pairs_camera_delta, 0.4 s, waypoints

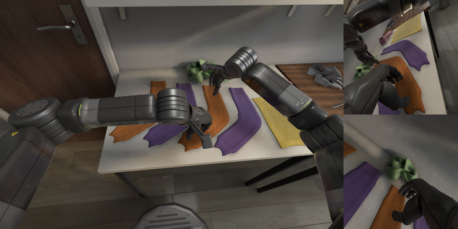R 194 -122 646, -1 61 79, -1 -79 61, 50, tips 15 14 124, 21 79 126, 4 80 125, -12 80 122, -28 82 110. L 90 65 498, -2 61 79, -81 46 -37, 50, tips 15 -14 124, 21 -79 126, 4 -80 125, -12 -80 122, -27 -82 109. Base. Head -5 42. Camera 467, 1 -61 -79

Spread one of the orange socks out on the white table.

R: position x=-1 y=+7 z=+9 grip=+1 thumb thumb_x=+0 thumb_y=-1 thumb_z=+0 index index_x=+0 index_y=+0 index_z=+0 middle middle_x=+0 middle_y=+0 middle_z=+0 ring ring_x=+0 ring_y=-1 ring_z=+0 little little_x=+0 little_y=+0 little_z=+0 | L: position x=+0 y=+7 z=+9 grip=+1 thumb thumb_x=+0 thumb_y=+0 thumb_z=+0 index index_x=+0 index_y=+0 index_z=+0 middle middle_x=+0 middle_y=+0 middle_z=+0 ring ring_x=+0 ring_y=+0 ring_z=+0 little little_x=+0 little_y=+0 little_z=+0 | base forward=+0 left=+0 turn_left=+0.0
